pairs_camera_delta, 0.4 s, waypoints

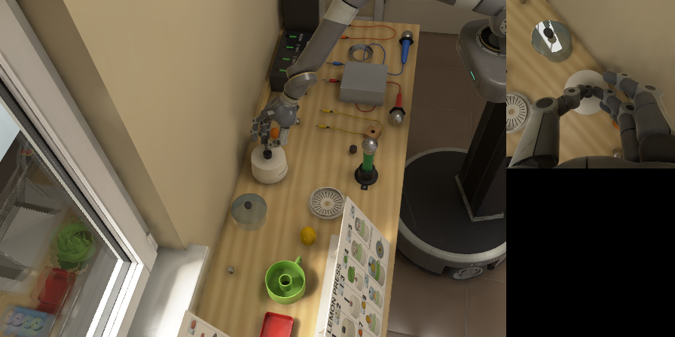R 48 -95 1801, -38 71 60, -55 -69 46, 7, tips 0 -18 176, 30 29 178, 0 12 179, -30 29 178. Base. Camera 1595, -11 -57 -82

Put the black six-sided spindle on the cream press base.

position x=+1 y=+6 z=+9 rotation rx=+0.0 ry=+0.0 rz=+0.0 grip=-7 thumb thumb_x=+0 thumb_y=+8 thumb_z=-3 index index_x=+0 index_y=+0 index_z=+0 middle middle_x=+0 middle_y=-13 middle_z=-5 ring ring_x=+0 ring_y=+0 ring_z=+0
